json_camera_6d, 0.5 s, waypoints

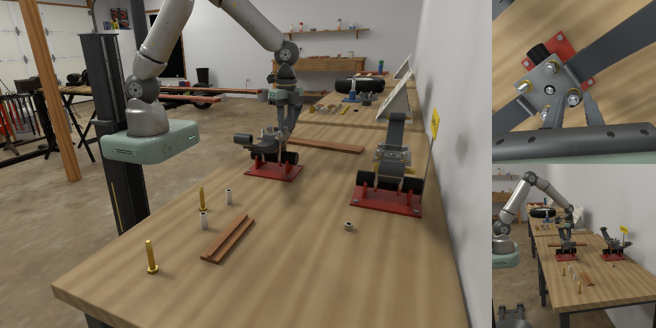R 132 -130 1011, 3 93 37, 83 -23 51, 28. Base. Camera 1216, -3 -93 -37
{"arm": {"position": [0.132, -0.130, 1.011], "rotation": [-0.560, -0.291, 0.776, 0.828, -0.235, 0.509], "gripper": 0.028}, "base": [0.000, 0.000, 0.000]}

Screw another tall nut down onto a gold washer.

{"arm": {"position": [0.132, -0.130, 1.010], "rotation": [-0.996, 0.054, -0.070, -0.085, -0.365, 0.927], "gripper": 0.028}, "base": [0.000, 0.000, 0.000]}
